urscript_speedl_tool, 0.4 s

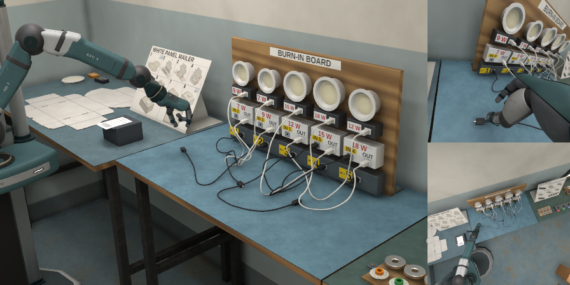R -149 691 1887, 3 95 30, 99 1 -15, 15, tips 16 26 125, 15 68 126, 7 43 74. Base. Camera 802, -2 38 93, 100 5 0

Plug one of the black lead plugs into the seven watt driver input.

speedl(in_tool([0.005, -0.011, 0.081, 0.12, -0.65, -0.93]), a=5)
rq_move(216)
set_thumb([0.000, 0.000, 0.000])
set_index([0.000, 0.000, 0.000])
set_middle([0.000, 0.000, 0.000])
set_base([0.000, 0.000, 0.000])
